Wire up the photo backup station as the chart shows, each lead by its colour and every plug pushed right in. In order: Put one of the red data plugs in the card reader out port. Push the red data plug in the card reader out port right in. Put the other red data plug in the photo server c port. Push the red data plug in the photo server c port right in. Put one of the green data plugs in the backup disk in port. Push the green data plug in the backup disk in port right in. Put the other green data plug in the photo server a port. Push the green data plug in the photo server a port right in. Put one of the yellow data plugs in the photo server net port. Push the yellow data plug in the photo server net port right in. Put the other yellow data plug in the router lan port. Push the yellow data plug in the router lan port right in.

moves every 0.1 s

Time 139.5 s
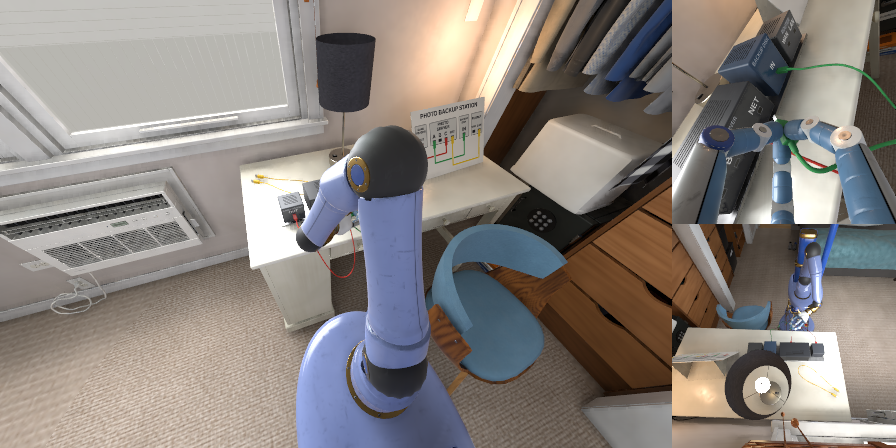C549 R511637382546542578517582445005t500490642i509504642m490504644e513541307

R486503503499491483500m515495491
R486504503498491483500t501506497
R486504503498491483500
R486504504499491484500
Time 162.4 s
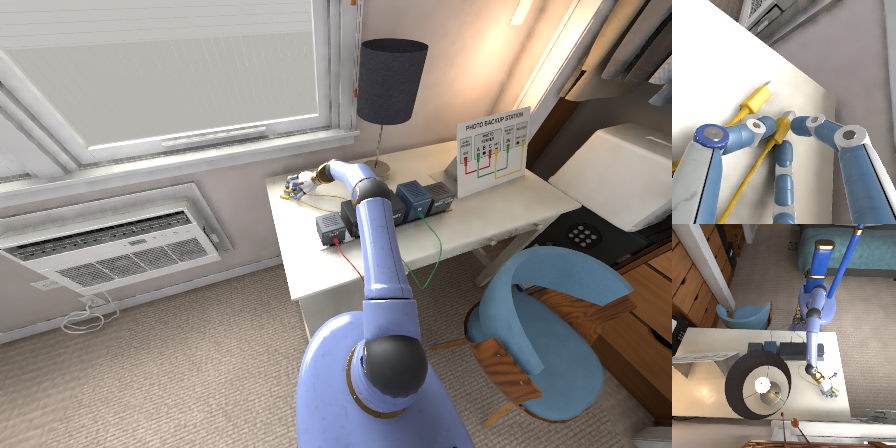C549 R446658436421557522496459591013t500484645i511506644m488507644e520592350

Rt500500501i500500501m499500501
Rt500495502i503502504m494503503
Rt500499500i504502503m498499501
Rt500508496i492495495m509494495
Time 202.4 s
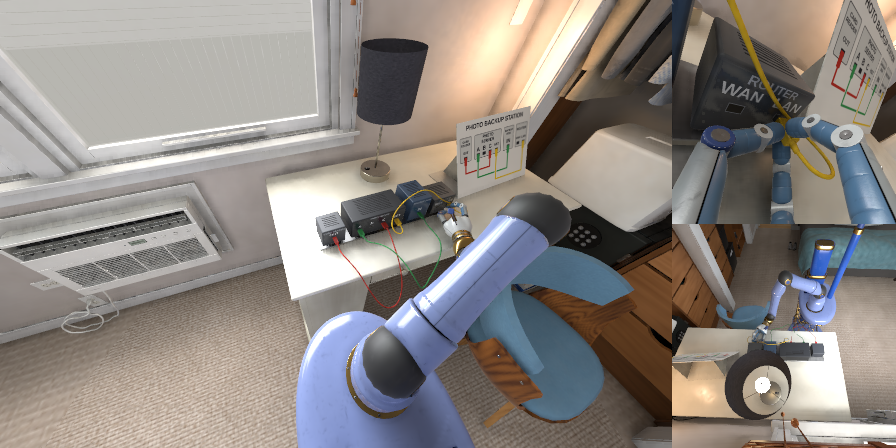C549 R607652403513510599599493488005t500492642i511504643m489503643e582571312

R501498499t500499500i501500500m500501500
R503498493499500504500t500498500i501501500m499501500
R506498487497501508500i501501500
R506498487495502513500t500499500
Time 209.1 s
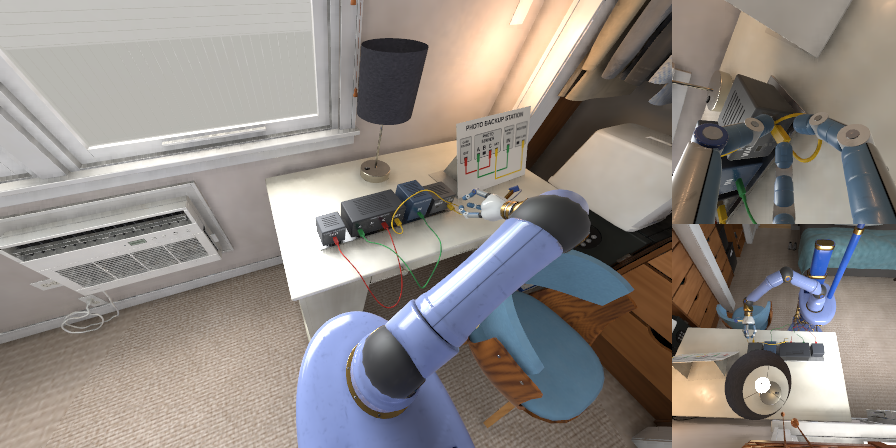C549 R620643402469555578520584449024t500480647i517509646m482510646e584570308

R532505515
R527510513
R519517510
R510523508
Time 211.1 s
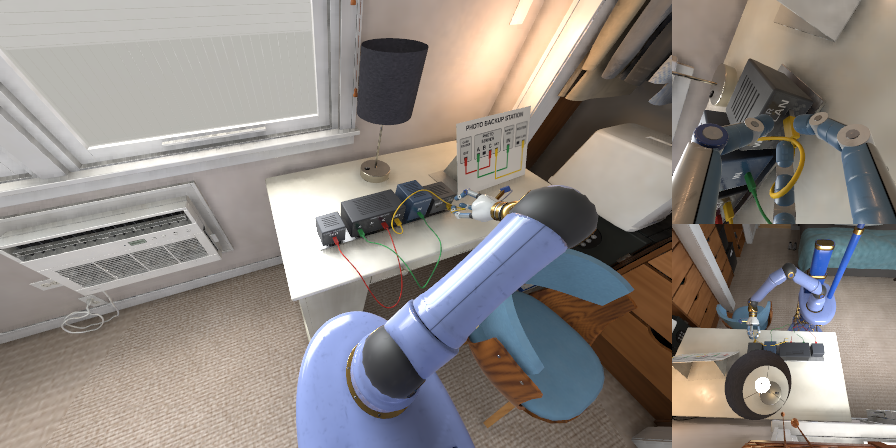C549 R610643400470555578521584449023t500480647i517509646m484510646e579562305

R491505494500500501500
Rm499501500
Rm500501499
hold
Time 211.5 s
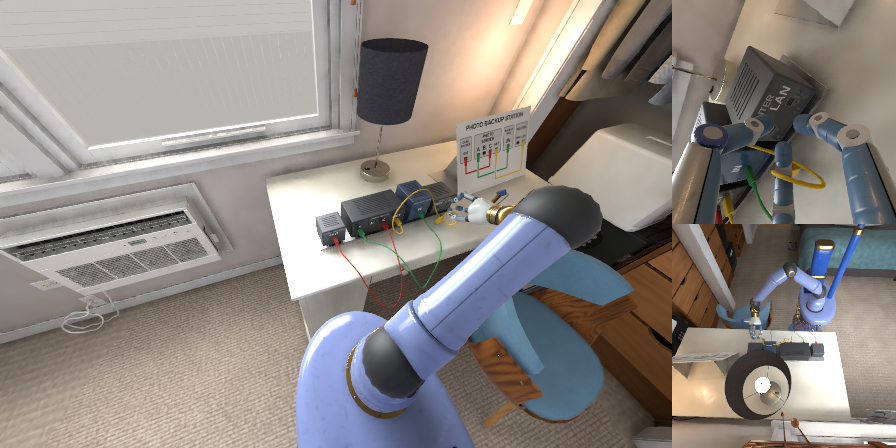C549 R606644398470554578520584450024t500480647i517509646m482510647e578561304

hold
hold
hold
hold
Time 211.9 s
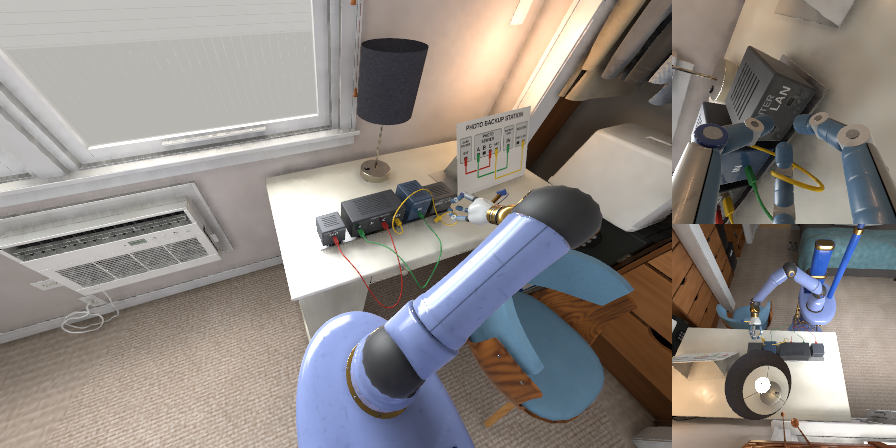C549 R606644398469554578520584449024t500480647i517509646m483510646e578561304

hold
hold
hold
R510497499
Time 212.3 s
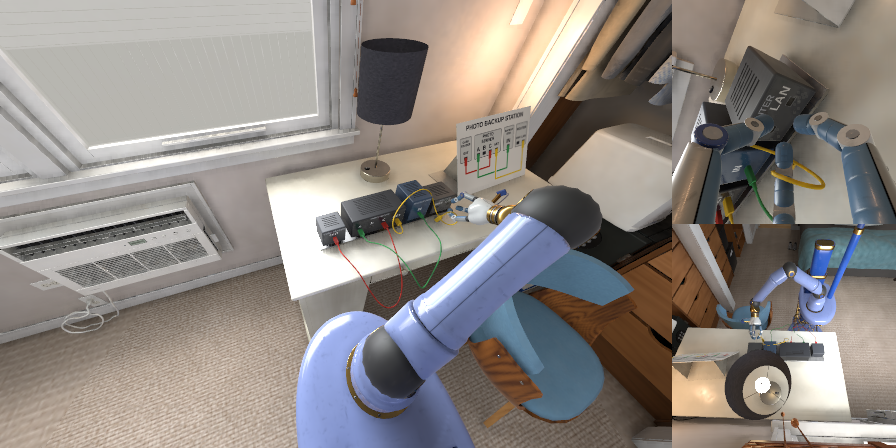C549 R606644398469554578520584449024t500480647i517509646m483510646e578561304

R520495499
R526495501
R527495504
R527497507
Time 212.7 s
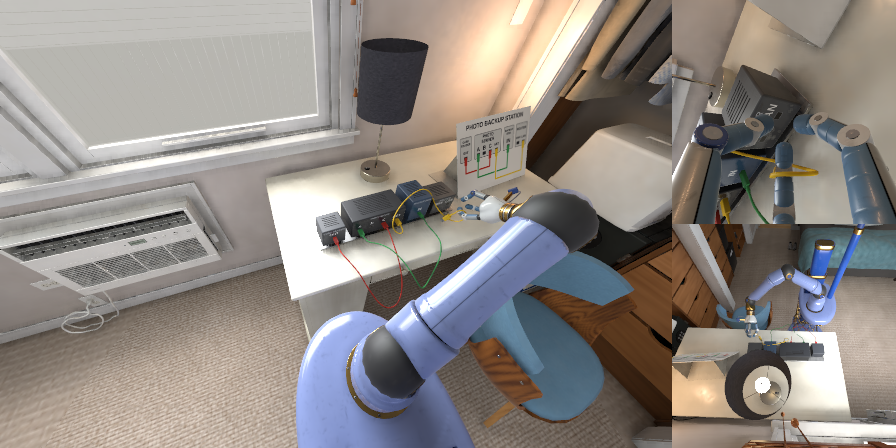C549 R616642399469554578520584449024t500480647i517509646m483510646e582566305

R527498509
R524499509500500500500
R521500508
R517500507
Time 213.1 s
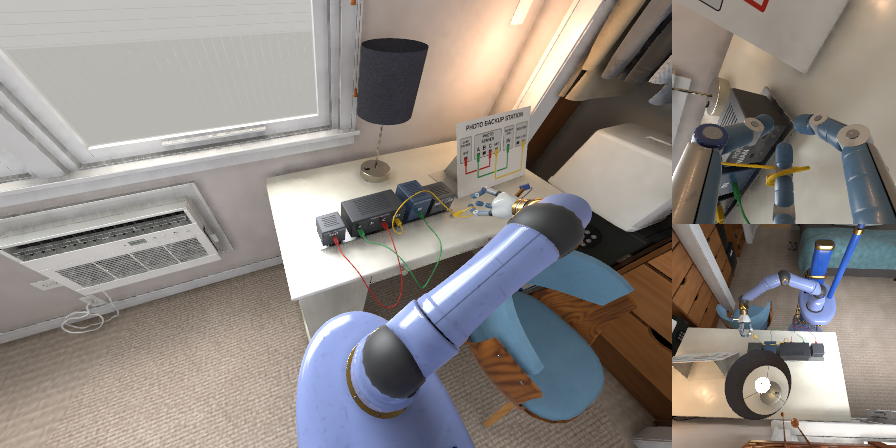C549 R627642402469555578520584449024t500480647i517509646m482510646e587575309

R514500506
R513499506
R511500506
R507500503
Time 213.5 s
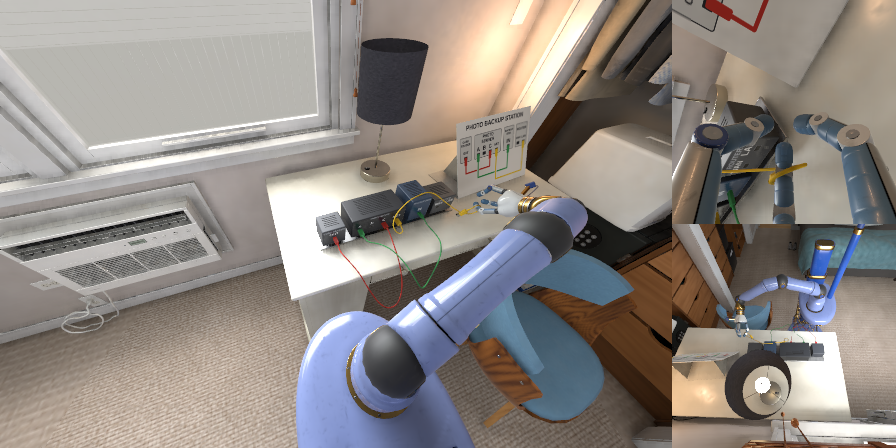C549 R633642405469555578520584449024t500480647i517509646m482510646e589582311

hold
hold
hold
R497508504
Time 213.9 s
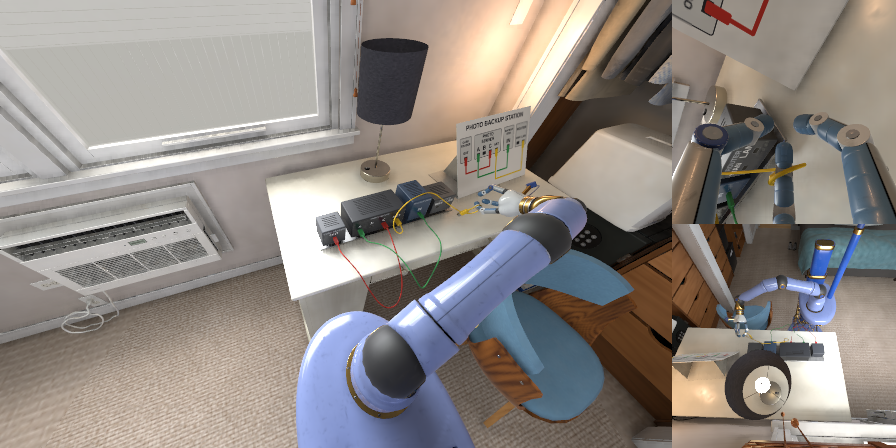C549 R633642405469554578520584449024t500480647i517509646m482510646e590582311

R493515506
R492518505
R492516500
R492514492
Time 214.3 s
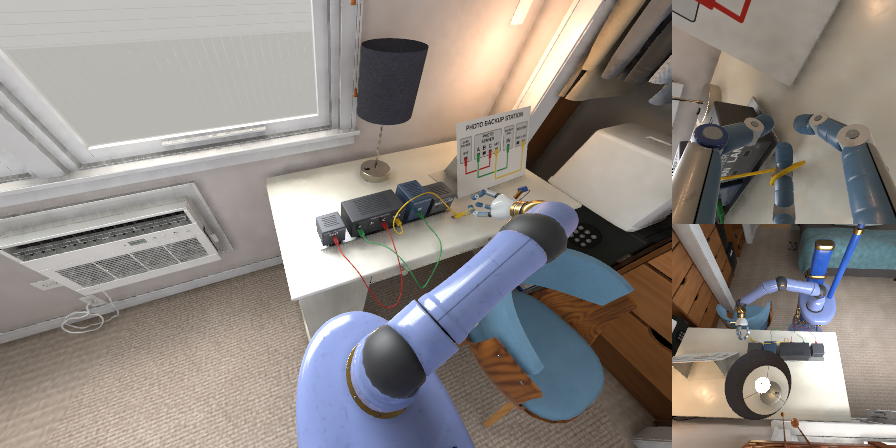C549 R630649406469554578520584450024t500480647i517509646m482510646e590583312

R493511484
R494510480
R494510480
R493509480
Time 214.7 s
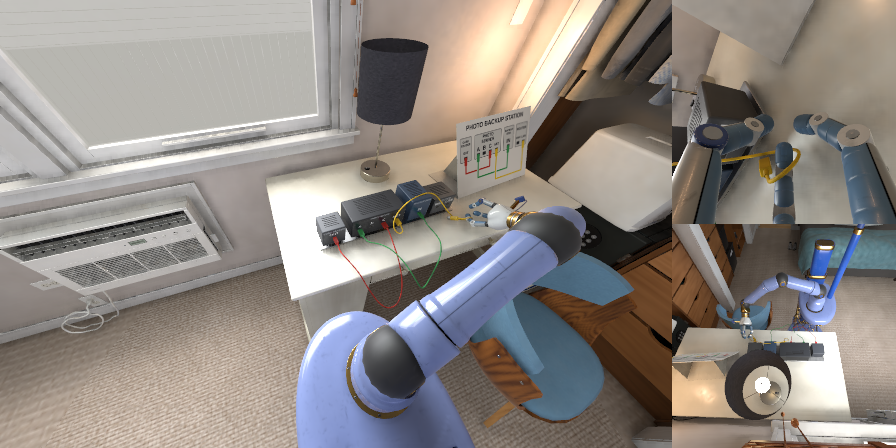C549 R627654399470554578520584450024t500480647i517509646m483510646e590579308

R494509479
R495507479
R495504479
R495501478
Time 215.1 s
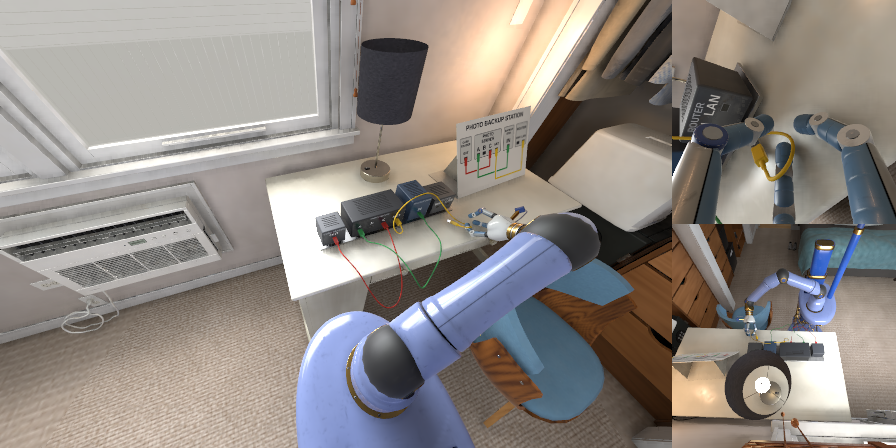C549 R625657390470554578520584450024t500480647i517509646m483510646e590575303

R496499477
R497495479
R496491482
R496486486
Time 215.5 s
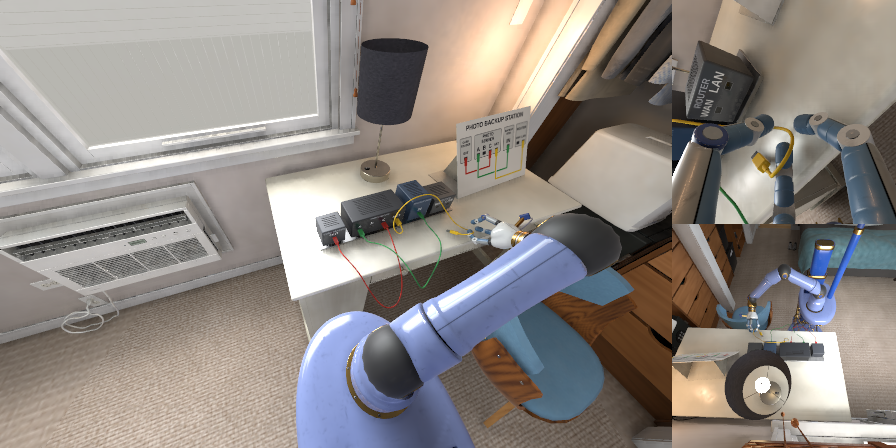C549 R624655381470554578520584449024t500480647i517509646m483510646e589569298

R496482489
R496480491
R497481491
R498489495
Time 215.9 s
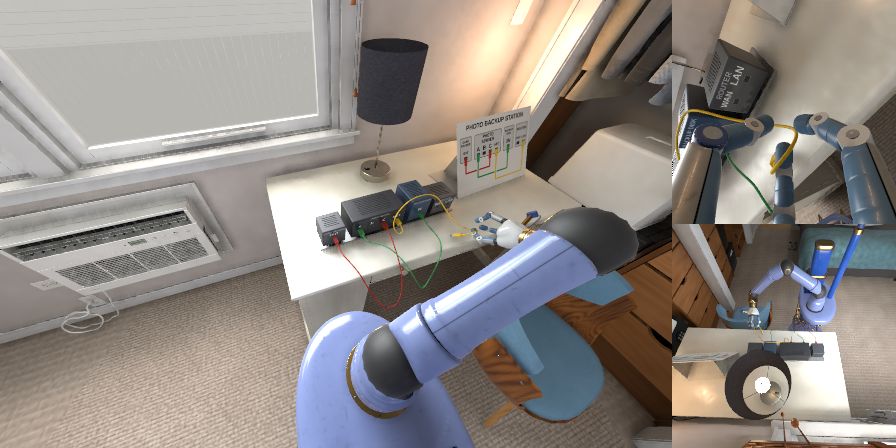C549 R622648377470555578520584449024t500480647i517509646m483510646e585563295

hold
R500499501
hold
hold
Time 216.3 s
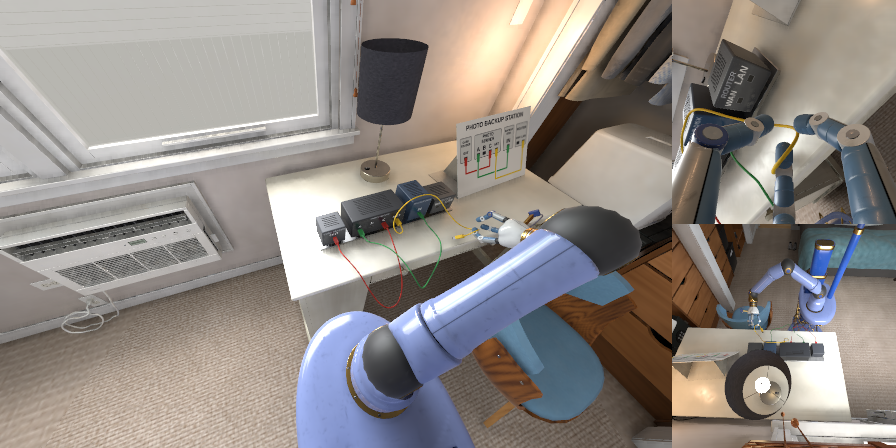C549 R622646376469555578520584449024t500480647i517509646m483510646e585563295

hold
hold
R508497505499507500500
R516494510497513499500
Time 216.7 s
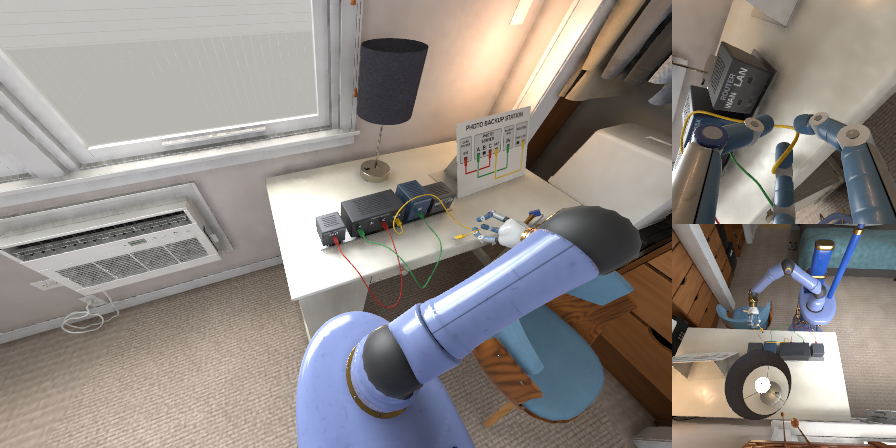C549 R622646377470555578520584449024t500480647i517509646m482510646e584562295

R520493513495517498500
R521493514494518498500
R519495513493518499500
R516499513491518500500t500497500i503502500m498501500
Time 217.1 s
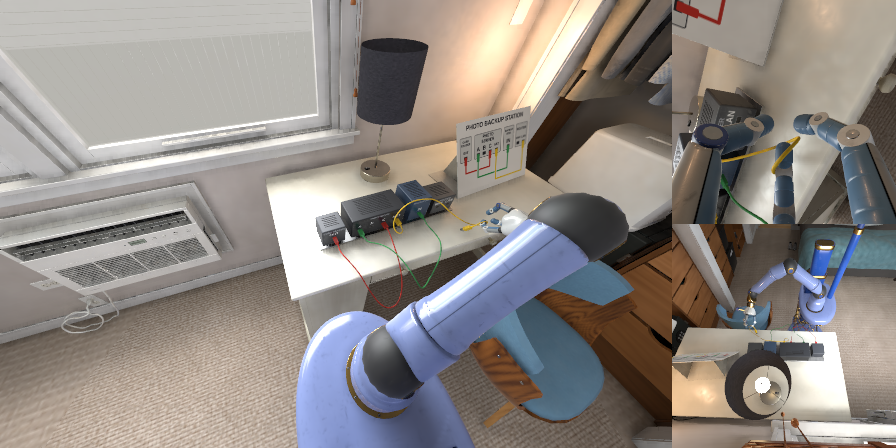C549 R631644382490561579507579440024t500480647i517509646m482510646e579559299

R512504511489517500500t500491500i508505500m493504500
R509507510488515500500t500487500i511507500m489506500
R509509509487515500500t500490500
R508509510486515501500
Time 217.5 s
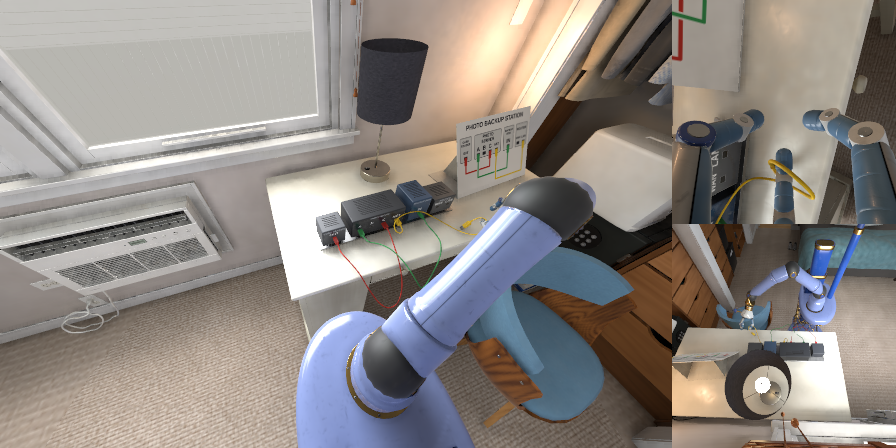C549 R637646387506573569491569428043t500470647i525514646m475515646e573559307

R506508509485510501500
R505509508483505502500
R505509507482502503500
R504510506481499503500
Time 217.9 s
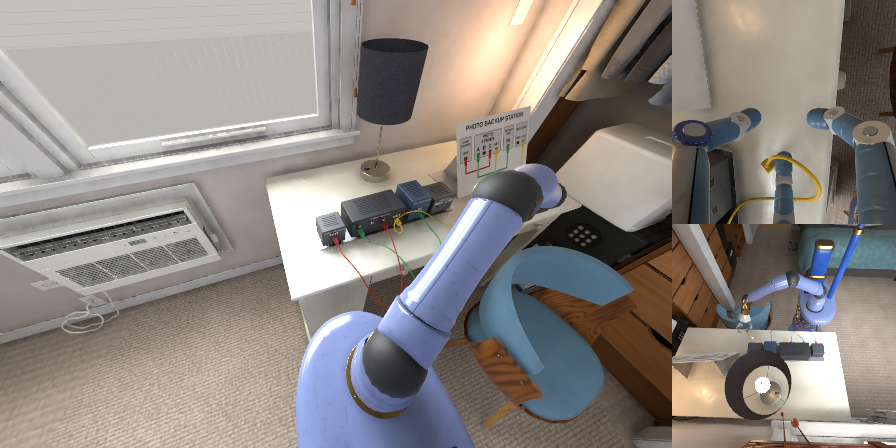C549 R640651390510588547480548415050t500467647i528517646m471517646e569566320

R503510506480498503500
R502510506481498503500
R499510504483497503500
R496508500486497503500
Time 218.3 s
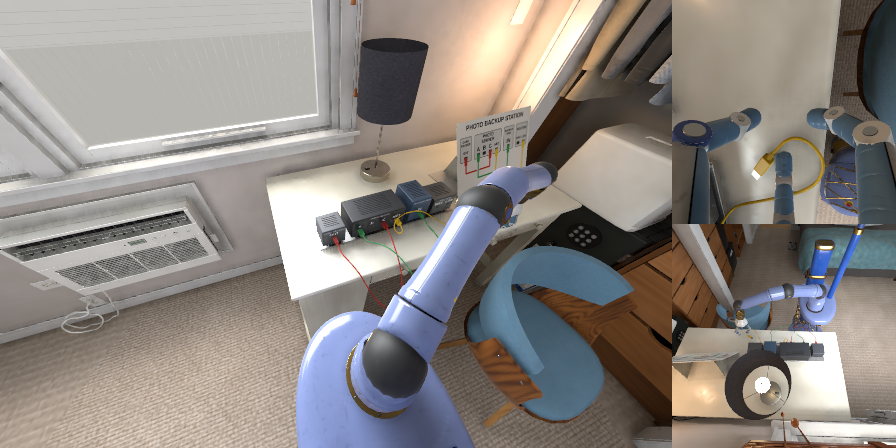C549 R640655391505597524481525405050t500467647i528517646m471517646e573582329

R489502495493496502500
R483496490501493501500
R484487489509491500500
R490482491513489500500
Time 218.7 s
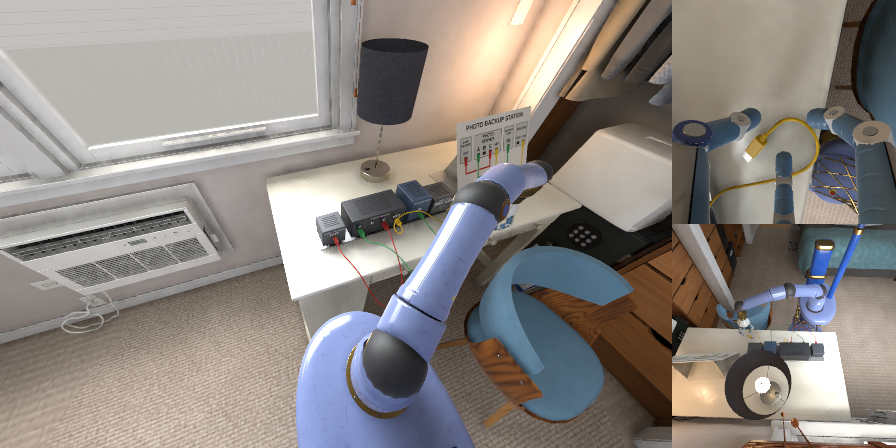C549 R635655388502598521491521403050t500467647i528517646m471517646e570576328

R493479491515488500500
R493480492515488500500
R494481493514489500500
R496484495512490500500
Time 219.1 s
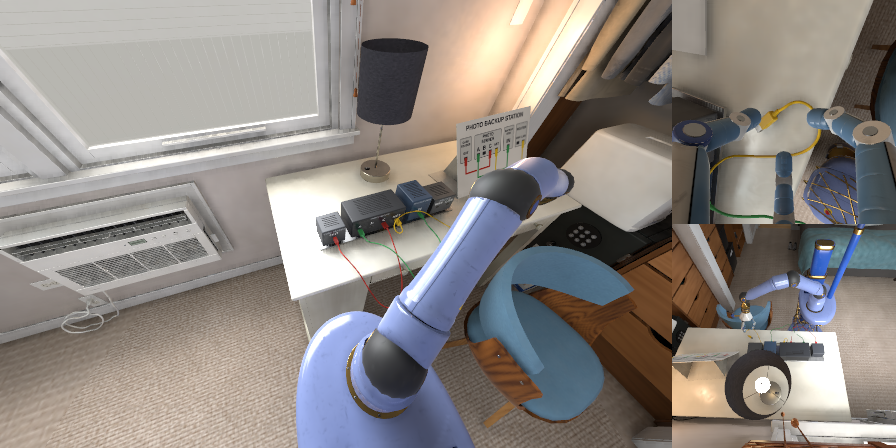C549 R631646386497591541507541409050t500467647i528517646m471517646e569563317

R498490497507494500500
hold
hold
hold
hold
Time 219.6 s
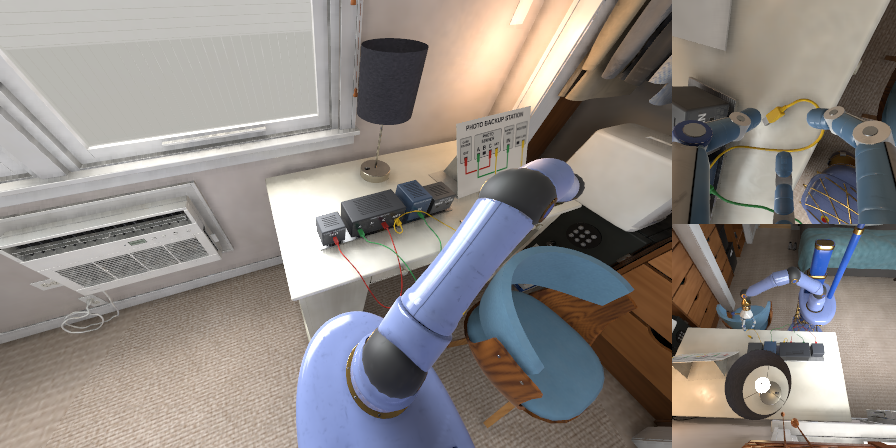C549 R631643385495588547512547413050t500467647i528517646m471517646e569561314

B500494500
B500484500
B500473500
B499465499
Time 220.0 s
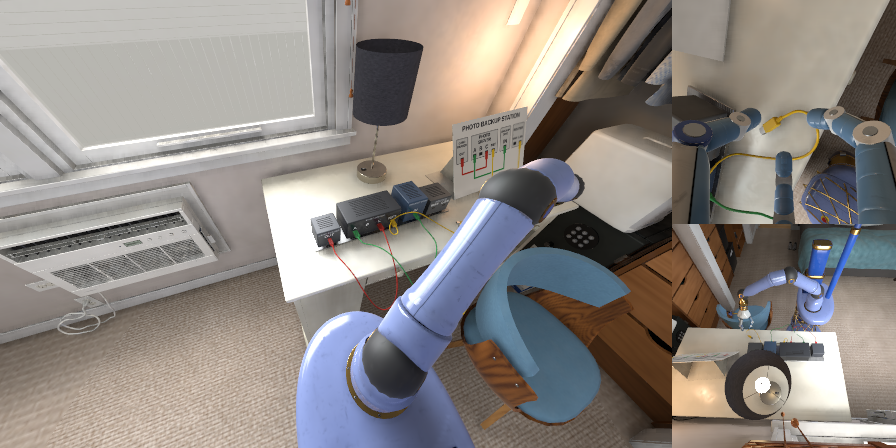C549 R631643385495588547512547412050t500467647i528517646m471517646e570561314

B499459499
B499457499
B500459500
B500463500
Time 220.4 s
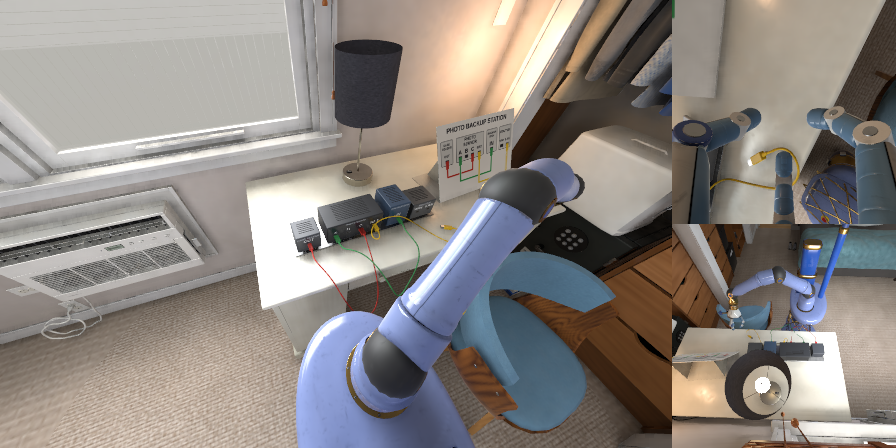C549 R631643385495588547512547412050t500467647i528517646m471517646e569561314

B499469499
B499479499
hold
R498499500500500500500
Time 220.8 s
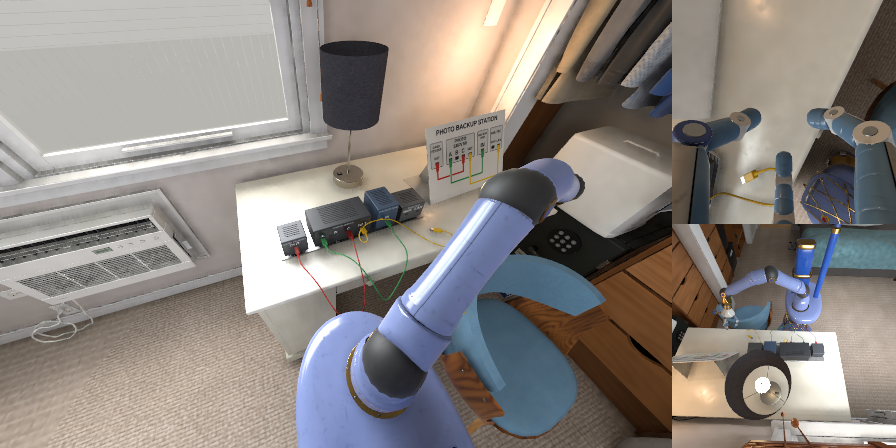C549 R631643385494588547512547412050t500467647i528517646m471517646e569561314

hold
hold
R497501500501496501500t500503500i498499500m502499500
R494501499503492502500t500506500i496498500m504498500
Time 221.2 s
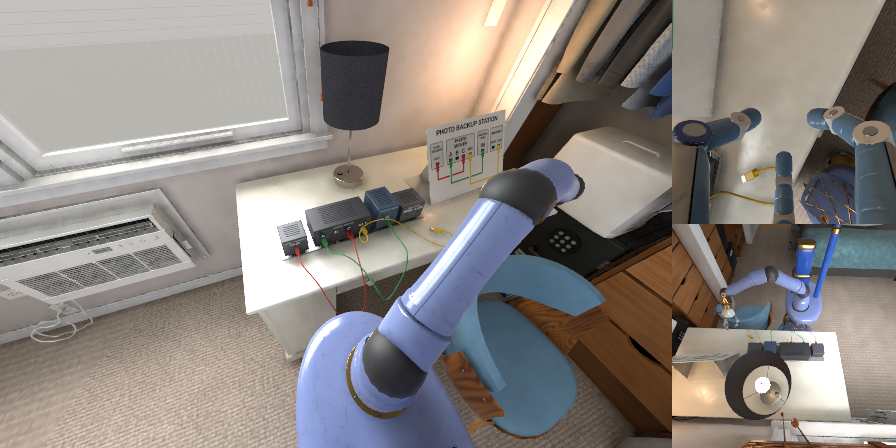C549 R630643385493588547514547413050t500467647i528517646m471516646e570561314

R492502498504488504500
R490503498505484505500t500504500i496498500m504498500
R489505499505483505500i499499500m501499500
R488504499506483505500t500507498i493495498m507496498
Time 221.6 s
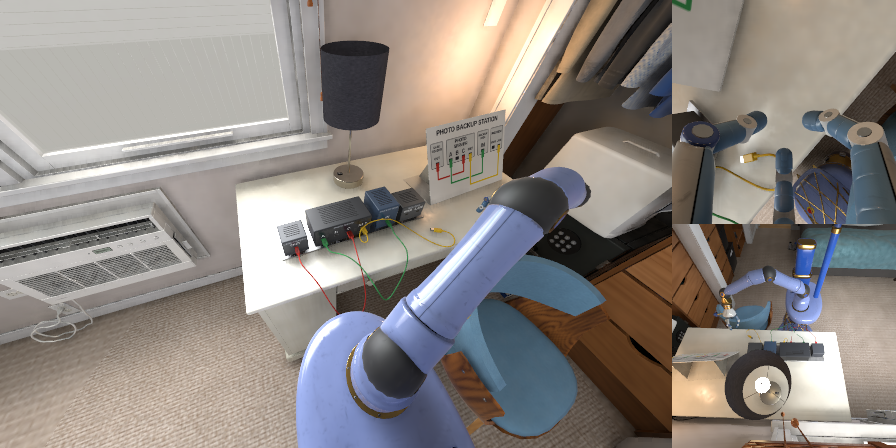C549 R626645384478584549528554421039t500473647i524514646m476514646e575564312

R488504499506482506500t500501500i499499500m501499500
R489504498506482506500t500504499i496497499m505497499
R488505498505483506500t500497501i502501501m499501501
R487504499506483506500i501501501
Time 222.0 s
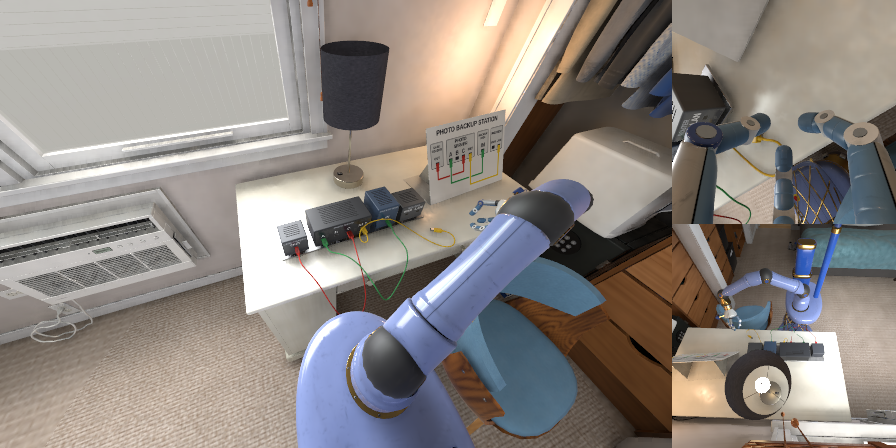C549 R620646384459578548543563435032t500477646i521512646m479512646e582570311

R488504499506482506500m498501501
R489504499506482505500
R488504499505482505500
R488504499505483506500
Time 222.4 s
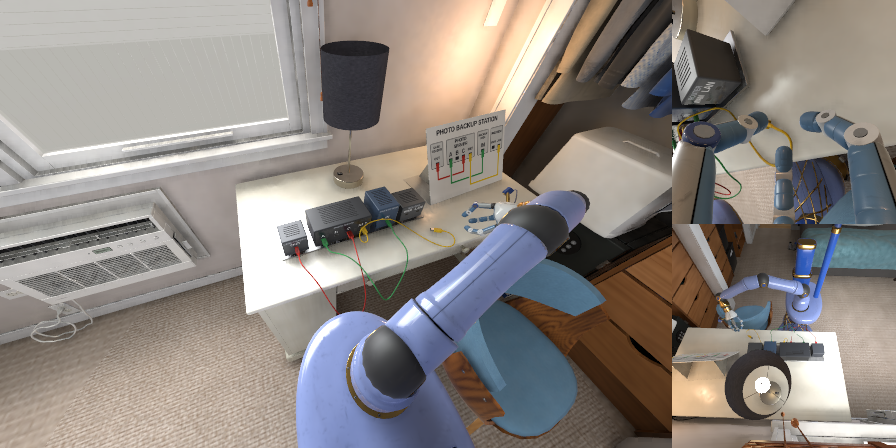C549 R615647383444571542552570451036t500474647i522513647m478513647e587580313

R487505500505483506500
R487505500506483506500
R487504501506483506500
R488504500505483506500
